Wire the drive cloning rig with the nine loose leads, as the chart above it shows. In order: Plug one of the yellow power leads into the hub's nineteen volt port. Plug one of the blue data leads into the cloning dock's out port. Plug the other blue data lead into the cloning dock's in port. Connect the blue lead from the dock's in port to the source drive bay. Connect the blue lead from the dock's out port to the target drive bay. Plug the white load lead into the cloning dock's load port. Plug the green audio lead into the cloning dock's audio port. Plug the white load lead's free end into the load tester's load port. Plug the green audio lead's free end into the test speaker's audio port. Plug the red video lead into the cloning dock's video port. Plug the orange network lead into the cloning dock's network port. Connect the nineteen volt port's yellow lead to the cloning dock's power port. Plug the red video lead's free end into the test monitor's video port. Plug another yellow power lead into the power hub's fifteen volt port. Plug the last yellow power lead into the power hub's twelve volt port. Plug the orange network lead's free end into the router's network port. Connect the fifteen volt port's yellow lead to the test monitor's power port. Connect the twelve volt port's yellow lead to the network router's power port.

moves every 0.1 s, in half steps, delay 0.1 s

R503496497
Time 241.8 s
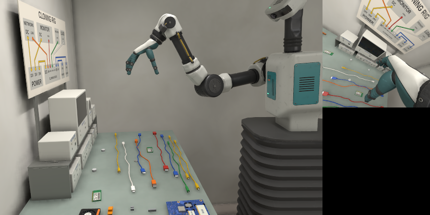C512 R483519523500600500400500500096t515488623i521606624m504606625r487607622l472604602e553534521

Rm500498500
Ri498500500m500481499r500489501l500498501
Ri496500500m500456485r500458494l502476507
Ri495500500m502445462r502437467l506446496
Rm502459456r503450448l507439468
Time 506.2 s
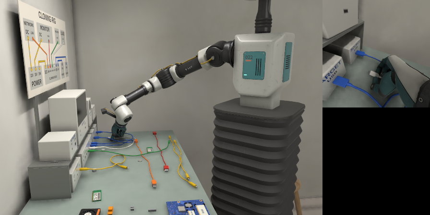C512 R432618589462593502497496600003t518533607i519559608m506544574r490540566l478539560e510532597

Rt500508496i501492495m500500497r500500497l501500497
Ri501492497
R503498499t500503499i500497500m500500497r500500497l501500497
Rt500502499i500498500m500500497r500500497l501500498
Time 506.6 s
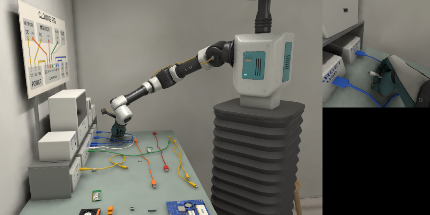C512 R432618589462593502497496600000t518535605i519555606m506544571r490540563l479539557e510533597

R503500499m500500497l500500498
Rt500503499i500497499m500500497r500500497l500500498
Rt500504499m500500497l500500498
R501498498t500505499i501496499m500500497r500501497l500501498
Rt500506498i501495498m500500497l500501498
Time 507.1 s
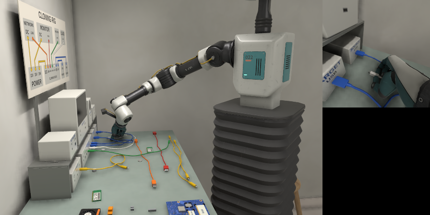C512 R432618589462593502497496600000t518536605i519555607m507544566r490540559l479539554e510533597

Rt500507497i501493497
Rt501508497m500501498r500501498l500501499
Rt501509496i502492496l500501499
Rm500501499r499501499
Rr499501499l500501499
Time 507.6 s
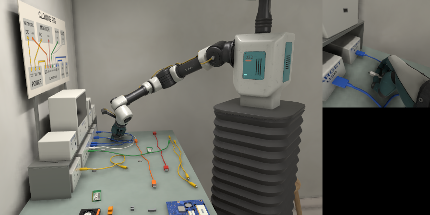C512 R432618589462593502497496600000t518536606i519555607m507545563r490541557l478541552e510533597

Ri500492496r499502499
R501496498
hold
R503498499
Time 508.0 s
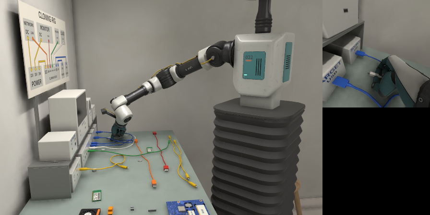C512 R432618589462593502497496600000t517536606i519555607m507545563r490543556l478542551e510533597

hold
R503496499
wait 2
R501496498
hold
Rt501504498i501497497m500499503r500498502l501499502
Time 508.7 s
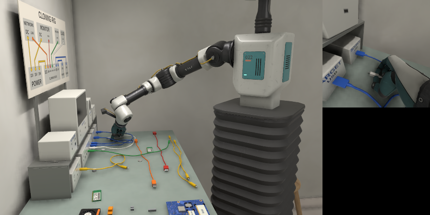C512 R432618589462593502497496600000t517536606i519555608m507545563r489543556l478542551e510532597

Rt500496500i499506499m500498507r500499504l501497504
Rt500491501i498512500m500500507r500498509l501498505
Rt500489502i498513501m500500505r500499505l500499504
Ri499508501
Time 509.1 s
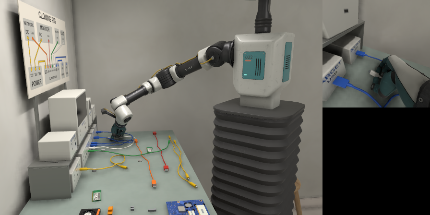C512 R432618589462593502497496600008t517531606i518563607m507544570r490541562l479540555e510533597

Rt500495500i500502500m500500504r500500502l500500502
hold
Rr500500502l500500502
R496494498r500500502
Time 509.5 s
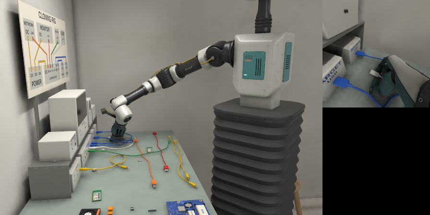C512 R432618589462593502497496600015t518525606i517568608m507544574r490541565l478540558e510532597

R494492498t499499501l501500501
R494492493l501500501
R498494488t500501500
R499496487t500502500
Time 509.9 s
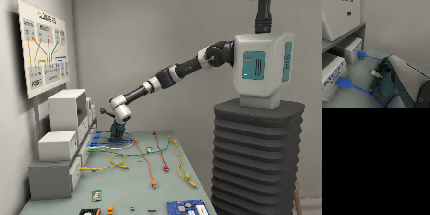C512 R431617589462593502497496600016t517524607i517568608m507544574r490541566l479539559e510533596

R502496486
R502496486
R502496486
R502496486
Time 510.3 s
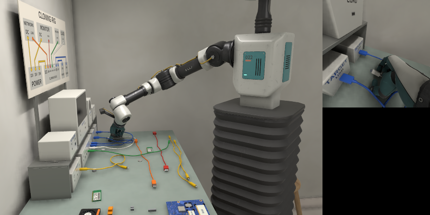C512 R431617586462593502497496600014t517526607i517568607m507544574r490541566l479540559e510534595

R503496488
R504494495
R506492502
R508492508
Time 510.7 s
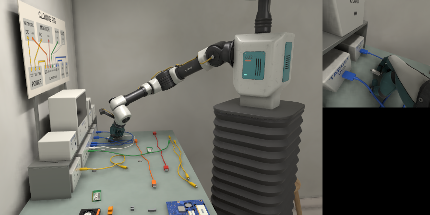C512 R431617585462593502497496600014t517526607i517568607m507544574r490541566l479540559e510535595

R510494511
hold
hold
hold
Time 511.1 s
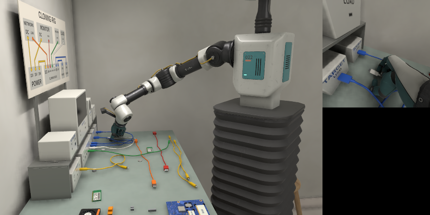C512 R432616586462593502497496600014t517526607i517568607m507544574r490541566l479540559e510532596

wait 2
R498496504502502501500
R497498507502504501500
R498500510
R500500511
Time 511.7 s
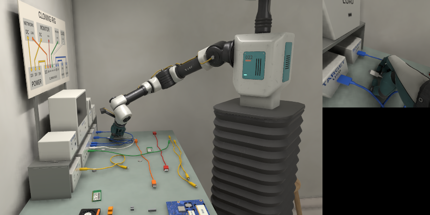C512 R432617587462593504498495600014t517526607i517568607m507544574r490541566l479540559e510533596

R500498511
R500496511
R501496507
R502496505
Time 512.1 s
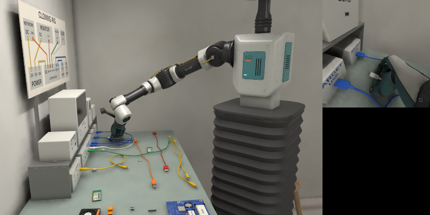C512 R431617590462592504498495600014t517526607i517567607m507544574r490541566l479540559e510533596

R503498503
R502496505
hold
hold
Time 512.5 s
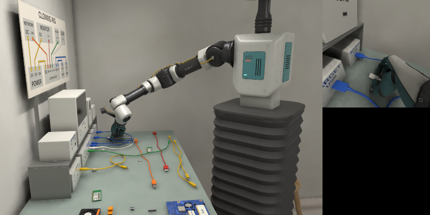C512 R431617591462592504498495600014t517526607i517567607m507544574r490541566l479540559e510532596

hold
Rt500499500i500495501
hold
Ri500495500
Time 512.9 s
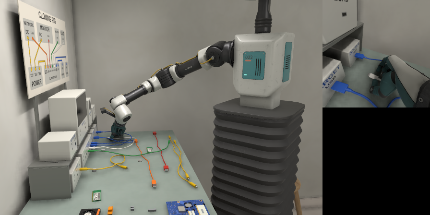C512 R431617591462592504498495600014t517526607i517565608m507544574r490541566l479540559e509532597

Ri501494500
Ri501494500
Ri501495500
Ri501494500
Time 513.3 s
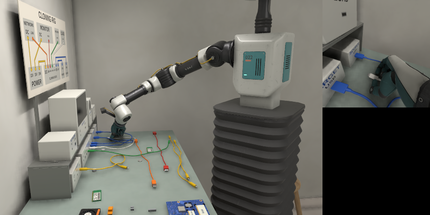C512 R432617591462592504498495600011t517525607i518558608m507544574r490541566l479540559e510532597

Ri500494500
Ri500495499
Ri501495499
Rt500501500i500498499
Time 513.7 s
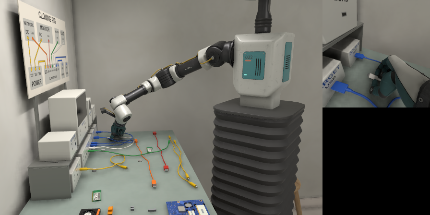C512 R431617591462592504498495600008t517525607i519552608m507544574r490541566l479540559e510532597

Rt500503499i500498498m500500498r500500498l500500499
Rt500504499i500498498m500500497r500500497l500500498
Rm500500497l500500497
Rm500500497r500500497
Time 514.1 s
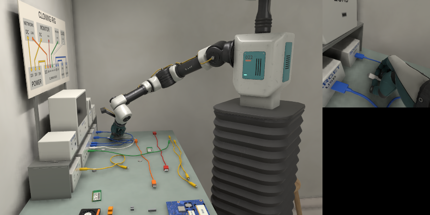C512 R432617591462592504498495600006t517527607i519552608m507544572r490541564l478540558e509532597

Rm500500497r500500497l501500498
hold
hold
Rt500502499i500500499m499500501r500500501l500500501
Ri499508500m499499503r500500502l500500502
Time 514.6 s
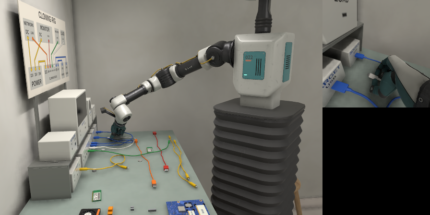C512 R432617591462592504498495600006t517527607i519552608m507544568r490541561l479540555e509532597

Ri498512500m500500505r500501503l500499504
Ri499511500m500499504r500500502
Rm500500502r500500502l500500502
Rm500500501
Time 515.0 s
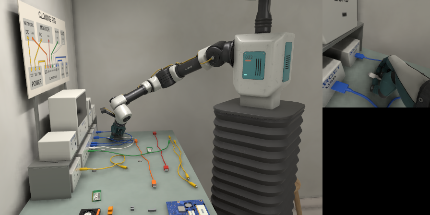C512 R431617591462592504498495600009t517529606i518564608m506543573r490541564l479539559e509532597

R502492496t500499501r500499501
R503486493
R502480490r500500501
R503480488
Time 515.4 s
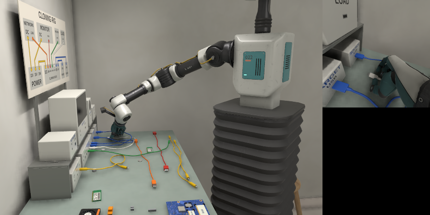C512 R432616590462593504498495600011t517528607i518565608m506543574r490540566l478539559e509531597

R500484489496500500500
R502490490490500498500
R501492494492500499500
hold
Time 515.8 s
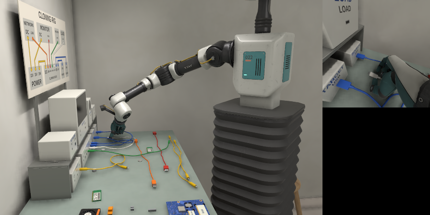C512 R432614588463593500498499600011t517528607i518565608m506543574r490540566l478539560e508528597

hold
Rt500505499i500495500
hold
Rt500505500i500495500
Ri501495500
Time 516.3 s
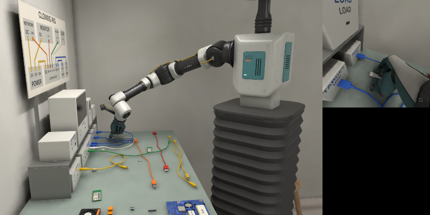C512 R432614588463593500498500600006t517532606i518562608m506543574r490540566l478539560e508527597

Ri501495500
Rt500501500i501495500
Rt500502500i500495500
Rt500503500i500495500
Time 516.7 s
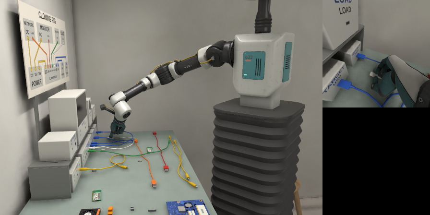C512 R432614588463593500498500600000t517534607i519556608m506543574r490540566l478539560e508527597

Rt500504500i500495500
Rt500504500i501495499
Rt500504500i501496499
Rt500505499
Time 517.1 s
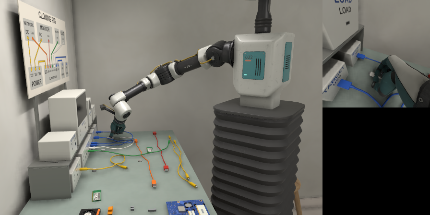C512 R432614588463593500498500600000t517538607i519551608m506543574r490540566l478539560e508527597

Rt500505499
Rt500506499i500497498
hold
Rt500506499
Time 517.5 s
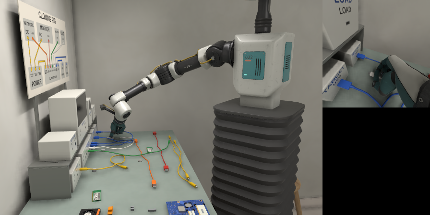C512 R432614588463593500498500600000t517540608i519551609m506543574r490540566l478539560e508527597

Rt501505498i501499498
Rt501505497i501496497r500500499
Rt502508495i502492495m500500497r500500497l501500498
Rt502511493i502489493
Ri502489493m500500497r500500497l501501497
Rm500500497r500500497
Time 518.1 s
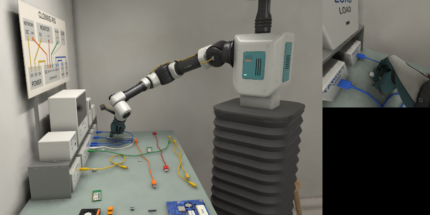C512 R432614588463593500498500600000t517542607i520551608m506544572r490540564l479539558e508527597

Rm500500497r500500497l501500498
Rm500500497r500500497l500500498
Rm500500497r500500497l500500498
Rm500500497l500500498
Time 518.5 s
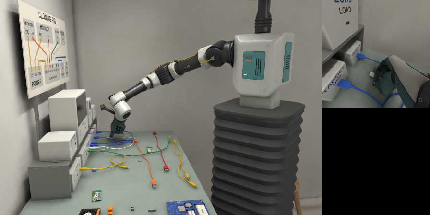C512 R432614588463593500498500600000t516542607i519551608m507544568r490540561l479540555e508527597

Rm500500497r500501497l500501498
Rm500500497l500501498
Rm500501498l500501498
Rt502505497i501495497m500501498r500501498l500501498
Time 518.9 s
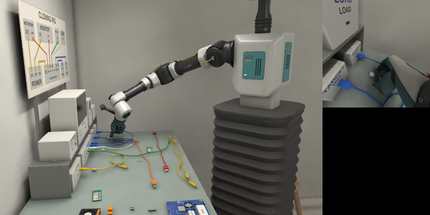C512 R432614588463593500498500600000t516542607i519551608m507544564r490541557l478541552e508527597

Rt501501498i500499498m500501500r499502499l500501500
Rm500500503r500500503l501499502
Ri501499499m500499505r500499505l501498504
Ri501498499
R502498505500498500500
